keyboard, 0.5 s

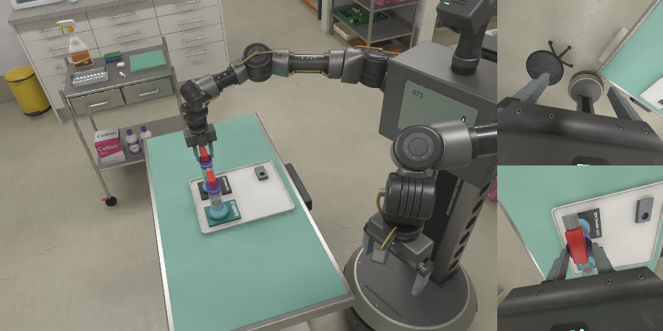R -258 968 1172, 0 100 0, 96 0 29, 44. L 220 717 473, 0 100 0, -60 0 80, 110. Base. Camera 1154, -6 66 75, 100 9 0

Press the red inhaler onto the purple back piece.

R> d4 r36 s1
